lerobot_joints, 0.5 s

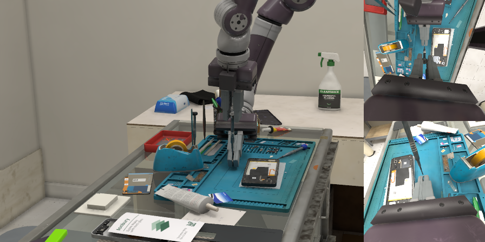R joints -17 73 23 61 82 54 29, 463 122 26, -11 80 -59, 99 13 0, 2. L joints 4 30 26 100 33 25 54, 452 165 147, 7 -22 -97, -100 3 -8, 14. Torso joints 925. Base. Camera 121 1414 486, 33 -91 -26, -94 -33 -3
{"right_j1.pos": -17.2, "right_j2.pos": 72.9, "right_j3.pos": 22.9, "right_j4.pos": 61.1, "right_j5.pos": 82.3, "right_j6.pos": 53.6, "right_j7.pos": 28.6, "right_grip.pos": 2, "left_j1.pos": 3.9, "left_j2.pos": 29.6, "left_j3.pos": 26.1, "left_j4.pos": 99.6, "left_j5.pos": 32.9, "left_j6.pos": 24.7, "left_j7.pos": 54.0, "left_grip.pos": 15, "t1.pos": 924.7, "forward.pos": 0.0, "left.pos": 0.0, "turn_left.pos": 0.0}

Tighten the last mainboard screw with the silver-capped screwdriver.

{"right_j1.pos": -17.2, "right_j2.pos": 72.9, "right_j3.pos": 22.9, "right_j4.pos": 61.1, "right_j5.pos": 82.3, "right_j6.pos": 53.6, "right_j7.pos": 28.6, "right_grip.pos": 6, "left_j1.pos": 3.8, "left_j2.pos": 30.0, "left_j3.pos": 26.5, "left_j4.pos": 99.3, "left_j5.pos": 33.5, "left_j6.pos": 24.2, "left_j7.pos": 53.4, "left_grip.pos": 0, "t1.pos": 924.7, "forward.pos": 0.0, "left.pos": 0.1, "turn_left.pos": 0.0}
